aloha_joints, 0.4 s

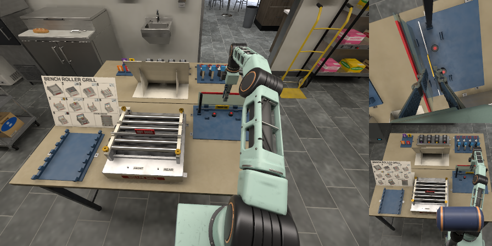R joints 13 71 24 35 -23 77 -89, 722 -76 123, 0 0 -100, -100 0 0, 19. Torso joints 442. Base. Head 3 50. Camera -3 139 716, 64 3 -76, 5 -100 0
[0.230, 1.232, 0.417, 0.607, -0.401, 1.350, -1.560, 0.14, 0.442, 0.000, 0.000, 0.000, 0.052, 0.869]

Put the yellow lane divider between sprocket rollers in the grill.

[0.230, 1.271, 0.407, 0.643, -0.405, 1.276, -1.549, 0.14, 0.442, 0.000, 0.000, 0.000, 0.053, 0.869]
